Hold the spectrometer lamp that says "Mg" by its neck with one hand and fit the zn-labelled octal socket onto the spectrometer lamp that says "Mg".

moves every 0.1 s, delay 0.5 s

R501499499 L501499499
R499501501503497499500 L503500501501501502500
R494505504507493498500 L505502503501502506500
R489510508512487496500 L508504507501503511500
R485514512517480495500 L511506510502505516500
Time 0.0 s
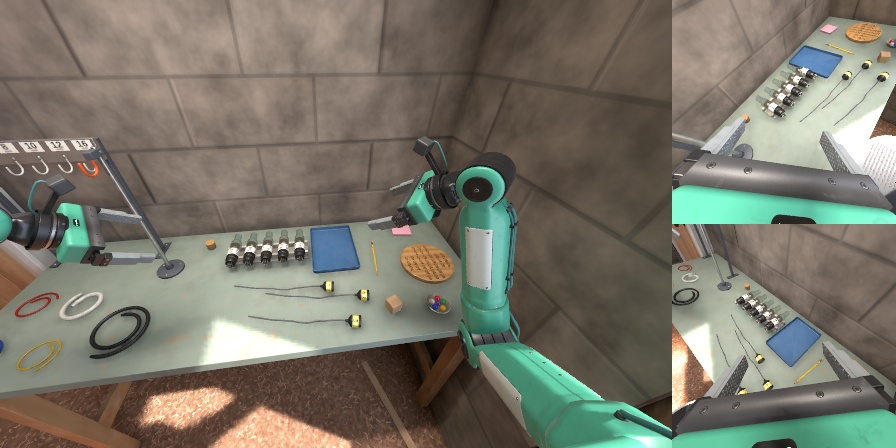C538 R523577361441560554551477583110e581631309 L390590347544566560559529425110e338579229

R483517514522474495500 L514509513502507520500
R482519514525470496500 L515510516502509523500
R483520511525466497500 L516511517501511524500
R486520508523463498500 L516511516500512524500
R491519504518461500500 L516511516499513523500
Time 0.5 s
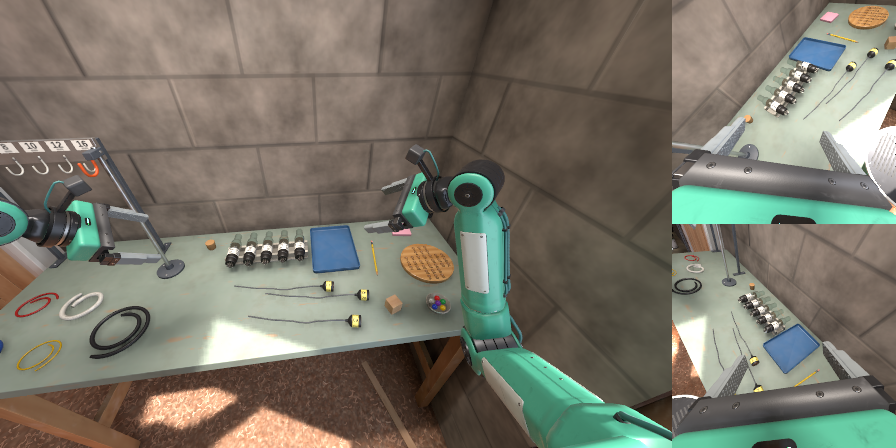C538 R519580364436556552537463585110e582633307 L393592350539570560552537423110e339582233

R494518500513459500500 L516511516498514522500
R496516497510458499500e490480525 L516512516496516522500
R498515496507457497500e493470533 L516512515496517521500
R501514495505457495500e506455538 L516512515495518519500
R505513494505457494500e511443540 L515512515494519518500
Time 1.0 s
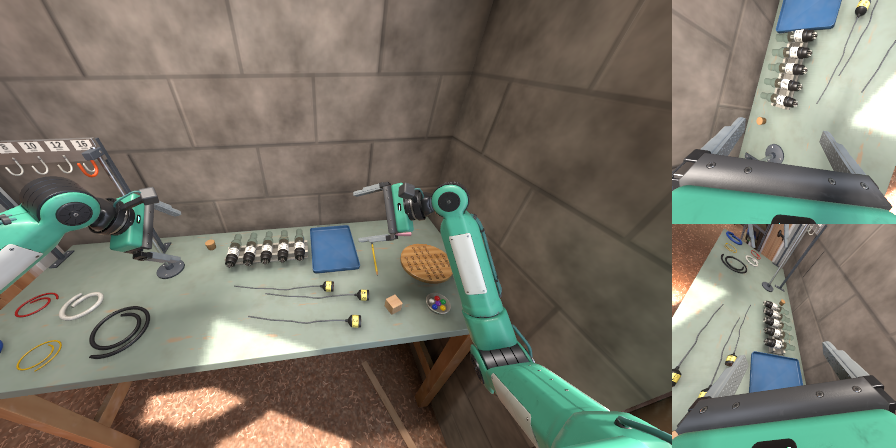C538 R510591370414543526484428568110e587637300 L400598358518581555516553417110e344588252

R507512495504463494500e504445535 L514510513495517515500
R507511497504469494500e496454527 L512509510495515511500
R506510497505473495500e492458524 L509507508495514509500
R505511497507473496500e496451522 L509507508496514509500
R507513498508473497500e497442522 L510508509496515508500
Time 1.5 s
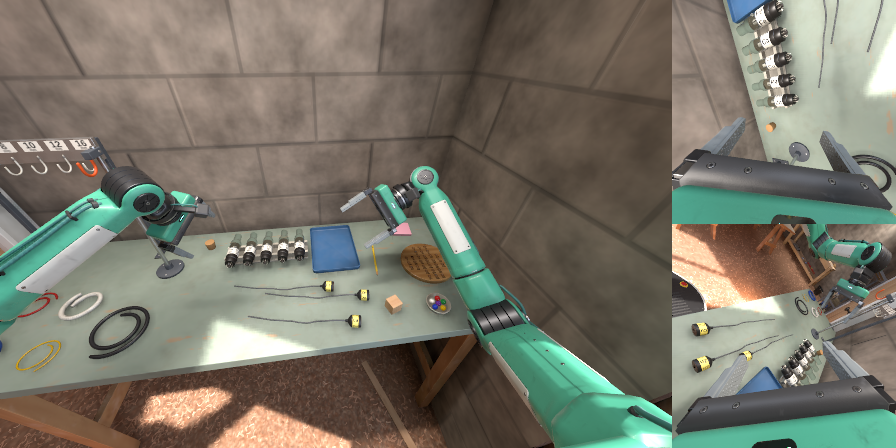C538 R508601369421548462441423525110e587623314 L408605367501589545469543415110e353589271

R509515500510472498500e492440520 L511509510495516508500
R512519501513469500500e487448515 L512509511494518508500
R515524501516464503500e485463510 L513511512492521508500
R517528500518462508500e493473505 L514512513492523507500
R519530500518463512500e502473503 L514513513492524506500
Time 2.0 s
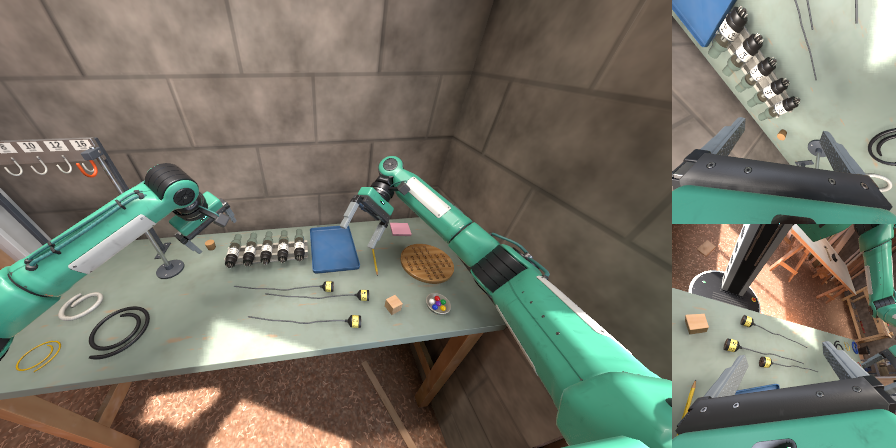C538 R511607368454558432432428485110e587597328 L414610373495592538441528424110e360587282

R521528500516466513500e510480499 L513512511493523504500
R519524499513471513500e515494496 L511509509494520503500
R516519498509477511500 L508506507495516501500
R512515497507482508500 L507506505496512500500
R508509498504488505500 L504503503498508500500
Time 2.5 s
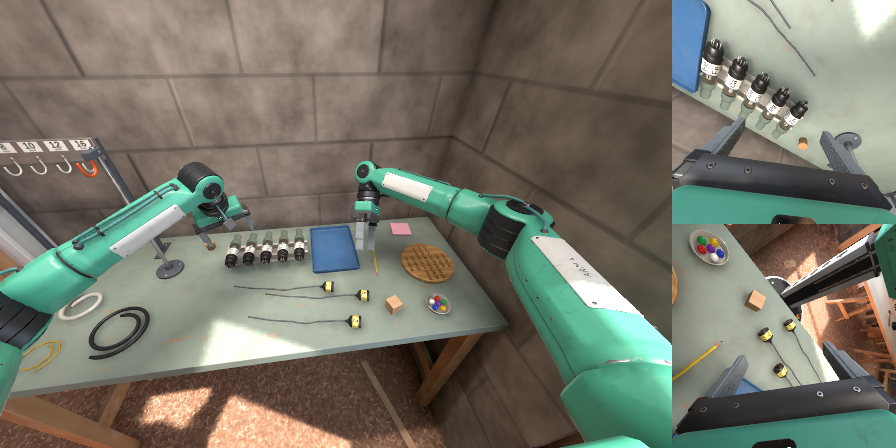C538 R519619369495575434461437433110e584573334 L420617380494596528415509449110e369585291

R505505498502493503500 L502501500499504500500
L500500500500502500500
R501500498
hold
hold
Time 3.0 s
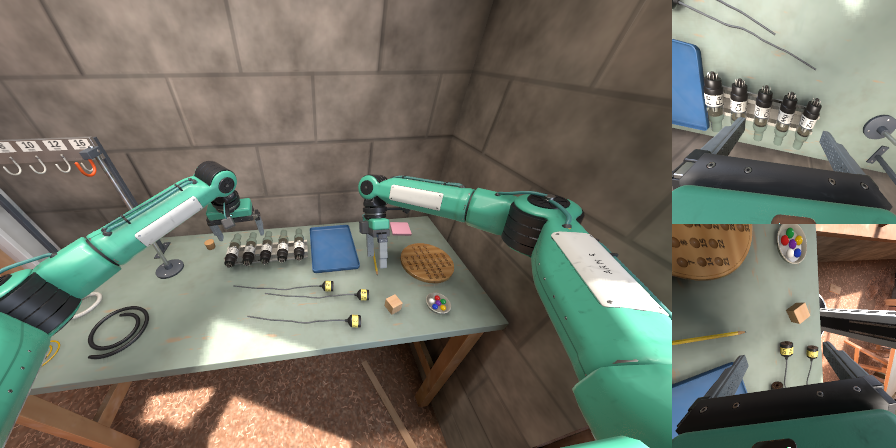C538 R528631369507588452516452414110e592568332 L425622385498598518402501482110e375584298

hold
hold
L500499498
R500498498 L500498497
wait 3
R497505492502502499460 L498506510503500501460
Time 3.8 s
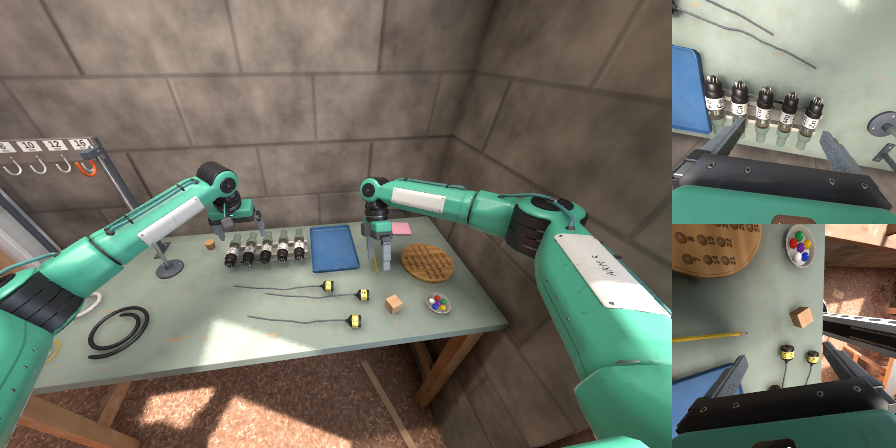C538 R529632369508588453520453414110e594569332 L425622385499598517401501485110e376584298

R495511484504506497460 L495514522507500502460
R492517477505509496460 L491522533511501504460e510506505
R491520474506510495467 L489526540514501504466e512507506
R492521476506510495500 L491526536513501504500
R494519482504508497500 L493523526511500503500
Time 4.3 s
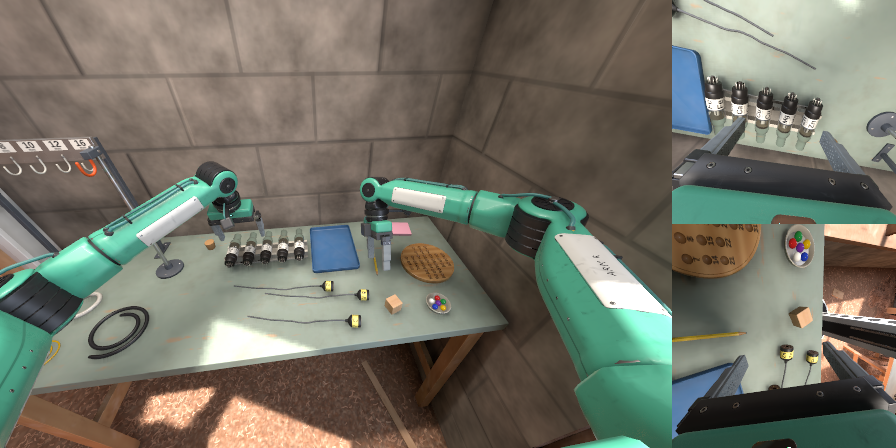C538 R529632368508588453520453414110e594569332 L425622386499598518401501485109e376584298

R496513489503505498500 L496517515508500502500
R498507494502503499500 L498510507
L499503502502500501500
hold
hold
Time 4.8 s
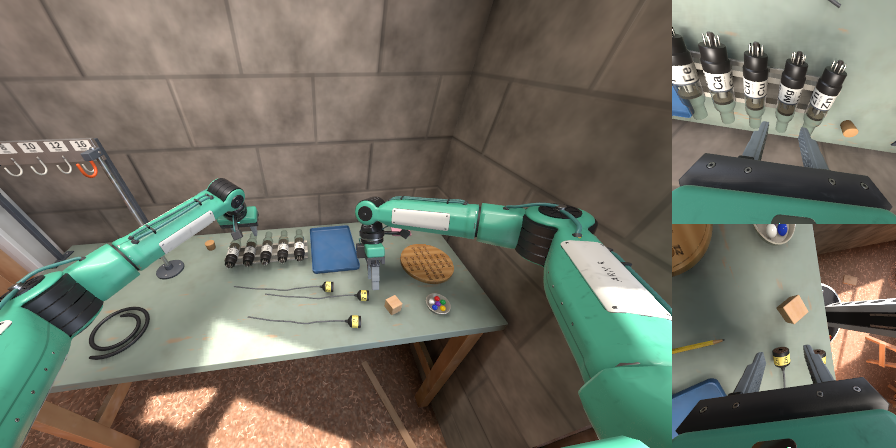C538 R525642358508592461503460408056e598572330 L421634402493593535401498486044e380588300

hold
R498501499501499494492 L499503502
R497504499503498488500 L499506506500501500500
R494505499505496483500e467492513 L499510509
R493505498506496480500 L498511511
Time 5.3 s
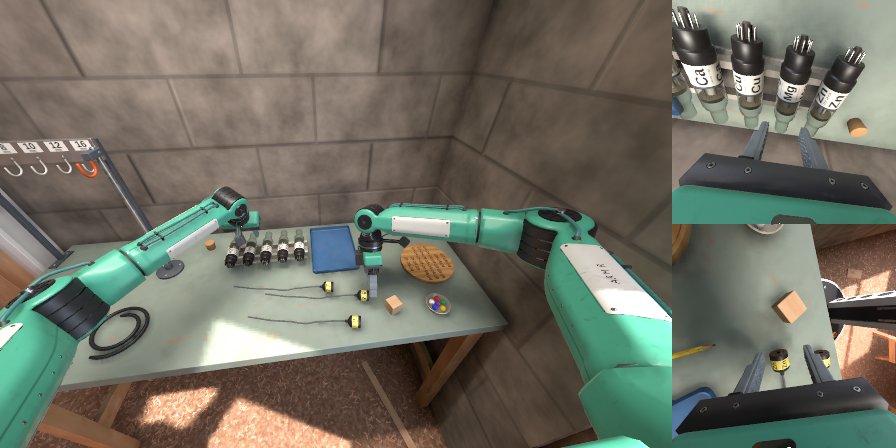C538 R524646355507593463498463407056e599573329 L420640407491590542401497486044e382591300

R492505498507495478500 L498512512
R493505498507495478500 L498511512
R494505498507495478500 L500513510501501500500
R495505499507495479500e452496506 L499513509
R496506499507495481500e452490504 L499512507
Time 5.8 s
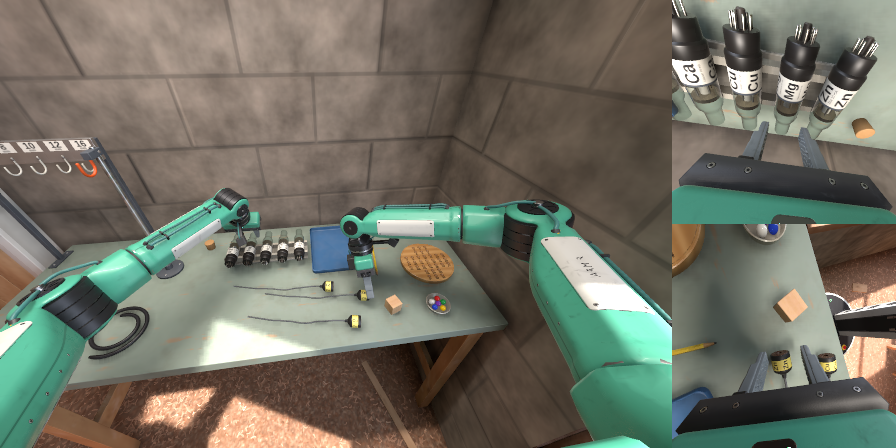C538 R522648355527591469495469405048e591571332 L419643410492591542401497487044e384591302

R498505500506495484500e461495501 L499510506
R500505500505497488500e472504500 L500508504
R501505499504498492500 L501504502
R501503499502498495500 L501503500
R501500500501499498460 L501498501500500500460
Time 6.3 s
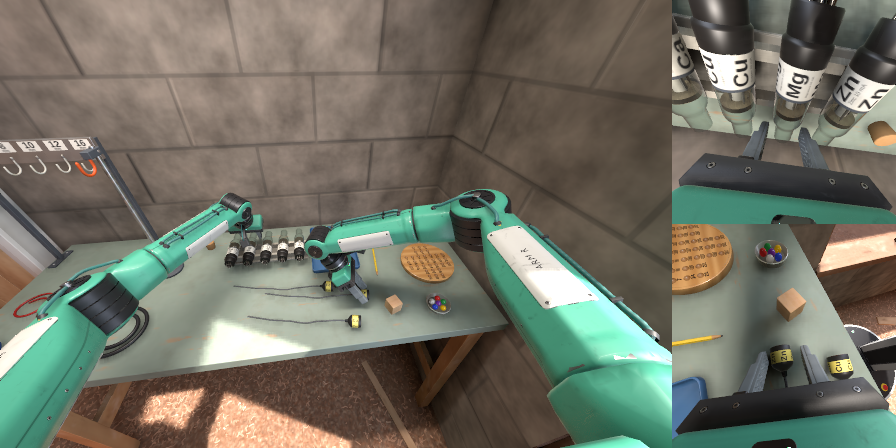C538 R519651355563576484494484401048e568569337 L418650416492590542401497487044e391594305

R501501498501500499460 L501499499500500500460
R501500499500500500460 L501499499500500500470
R501500499500500500490
R501499499500500500490
R501499499500500500490
